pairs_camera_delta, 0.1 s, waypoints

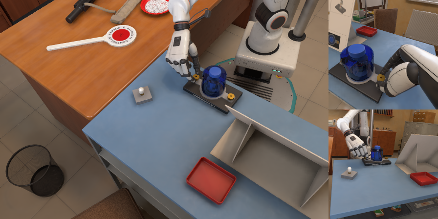R 131 -144 1147, 45 69 57, -49 72 -49, 9, tips 21 45 176, 22 87 178, 9 63 93, -14 58 82, -31 58 75. Base. Camera 926, -5 -56 -82

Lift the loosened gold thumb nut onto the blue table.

position x=+0 y=+1 z=+0 rotation rx=-0.3 ry=-2.9 rz=-4.4 grip=-9 thumb thumb_x=+1 thumb_y=+14 thumb_z=-4 index index_x=+2 index_y=-12 index_z=-4 middle middle_x=+0 middle_y=+0 middle_z=-2 ring ring_x=+0 ring_y=+0 ring_z=-1 little little_x=+0 little_y=+0 little_z=-1 | base forward=+0 left=+0 turn_left=+0.0
